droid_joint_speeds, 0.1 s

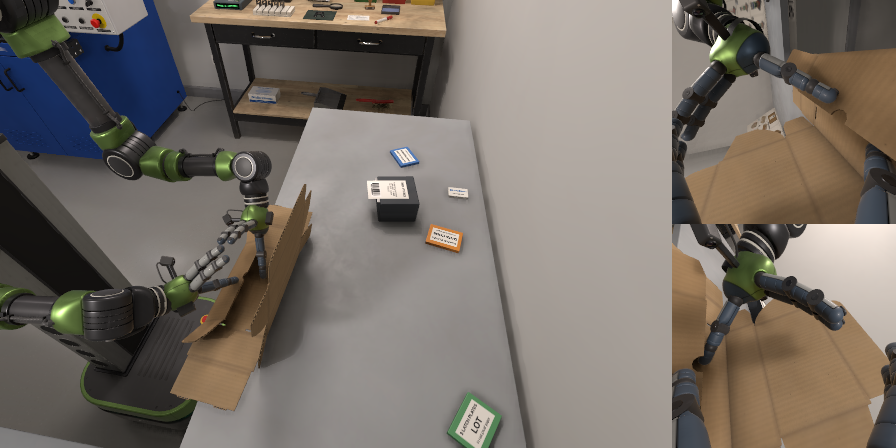R joints -3 -14 112 45 -67 -36, 514 -39 138, 75 67 2, 21 -26 94, 126, tips 0 -99 131, 12 101 129, -12 101 129. L joints -4 6 94 35 -86 -85, 524 -4 103, 9 -97 -23, 17 25 -95, 126, tips 0 94 135, 12 -101 129, -12 -101 129. Torso joints 682. Base. Camera 802 -413 753, -11 65 -75, 99 17 0

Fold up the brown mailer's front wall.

[0.00, 0.00, 0.01, 0.00, 0.00, 0.00, 0.00, 0.000, -0.013, -0.013, 0.000, 0.000, 0.000, 0.000, 0.000, 0.000, 0.00, -0.01, 0.01, 0.00, 0.00, 0.00, 0.00, 0.000, 0.016, -0.016, 0.000, 0.000, 0.000, 0.000, 0.000, 0.000, 0.000, 0.000, 0.000, 0.00]
